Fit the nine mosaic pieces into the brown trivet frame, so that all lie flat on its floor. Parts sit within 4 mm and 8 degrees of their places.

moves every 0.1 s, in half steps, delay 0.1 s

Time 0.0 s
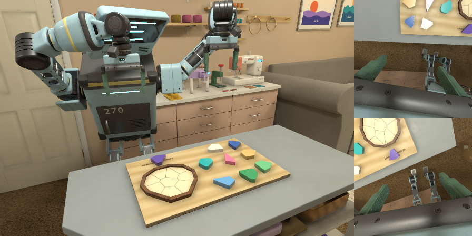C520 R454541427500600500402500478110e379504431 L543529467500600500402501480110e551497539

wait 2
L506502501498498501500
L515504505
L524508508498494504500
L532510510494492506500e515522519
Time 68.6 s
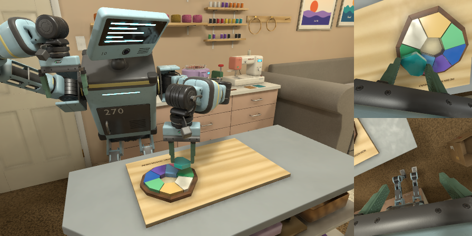C520 R403541426500600500402500478110e331512434 L500591394500600501400500495053e538550458

L462512474500430500500
L467516478500440500500e469500482
L479520485499460498500
L490518492499478498500
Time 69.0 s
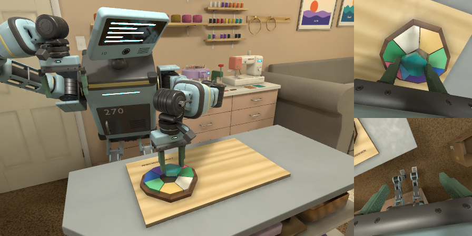C520 R403541426500600500402500478110e331512434 L493594389500600501414500450053e531551453

L496512498
hold
L500500500
hold
hold
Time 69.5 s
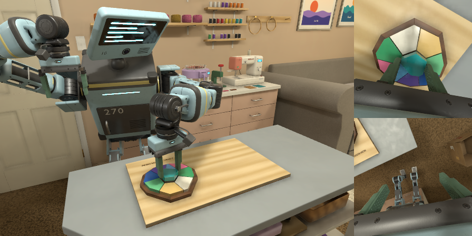C520 R403541426500600500402500478110e331512434 L492596388500600501417501445053e531552453

L500504500
L500506500499502503500
L500508500
L500510500500500500500
L498510501
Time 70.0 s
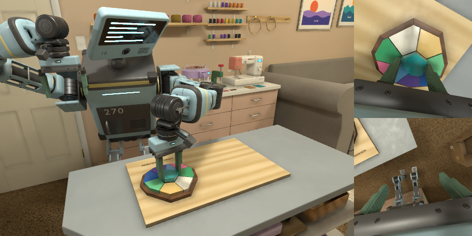C520 R403541426500600500402500478110e331512434 L492598388499600501416500445053e531553453

L498510501
L500510500
L502508499
L500504500
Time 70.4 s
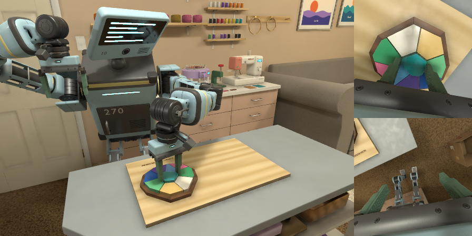C520 R403541426500600500402500478110e331512434 L492600388499600501416500445053e531554453

L500504500
L500502500
hold
hold
L500500500500500500510
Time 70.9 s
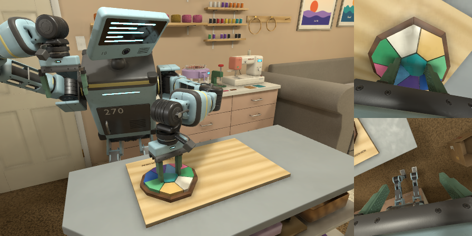C520 R403541426500600500402500478110e331512434 L492600388499600501416500445053e531554453

L500500500500500500507
hold
hold
L500492500
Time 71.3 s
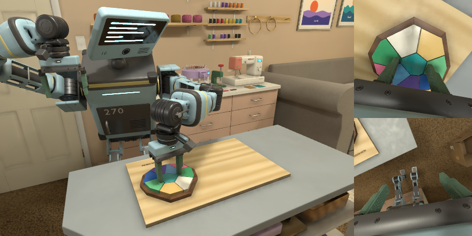C520 R403541426500600500402500478110e331512434 L492600388499600501416500445060e531554453

L500470500
L500444500500500500515
L500418500
L500410500500500500517
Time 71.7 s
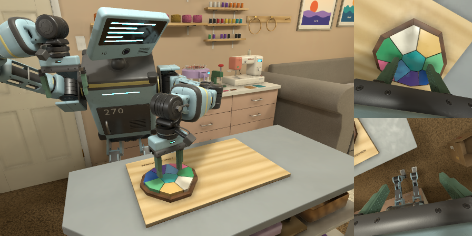C520 R403541426500600500402500478110e331512434 L492592388499600501416500445074e530549453

L500426500
L500454500e492470498
L500480500
hold
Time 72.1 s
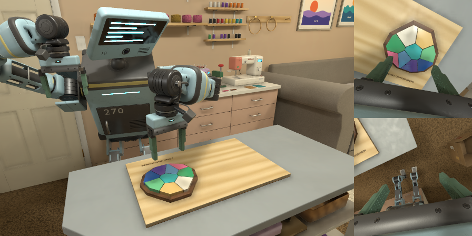C520 R403541426500600500402500478110e331512434 L492578388500600501416500445084e529542453

hold
hold
hold
hold
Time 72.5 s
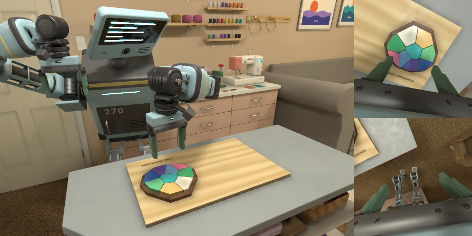C520 R403542426500600500402500478110e331512434 L492578388499600501416500445084e529543453

hold
hold
hold
hold
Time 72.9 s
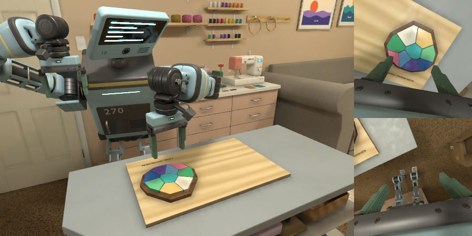C520 R403541426500600500402500478110e331512434 L492578388499600501416500445084e529543453

hold
hold
hold
hold
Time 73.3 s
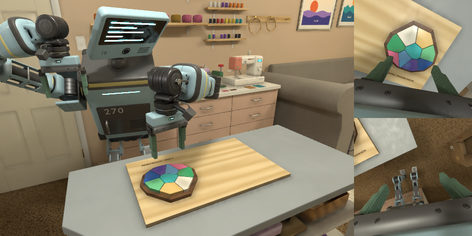C520 R403541426500600500402500478110e331512434 L492578388499600501416500445084e529543453

done
